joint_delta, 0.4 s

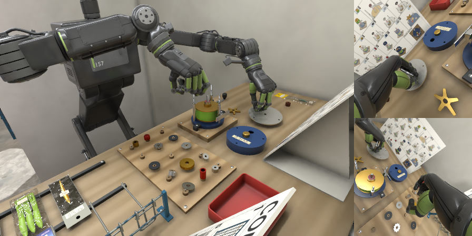R joints 95 20 -83 94 -113 74 -129, 533 25 173, 0 1 -100, 91 42 0, 16, tips 17 25 106, 17 69 108, 6 43 74, -10 40 66, -21 39 59. L joints 66 56 -64 85 70 -58 11, 589 324 44, -1 1 -100, -96 27 1, 0, tips 15 -40 124, 24 -53 125, 6 -57 126, -10 -41 57, -22 -42 52. Torso joints 358. Base. Camera 919 -343 408, -67 55 -49, 66 75 -7

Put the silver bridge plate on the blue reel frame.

R500500500501500500500500t500500500i501500500m500500500r500500499l500500500 L537525526598504436554500t499493498i499503499m500507497r500498499l500500500 B500500500
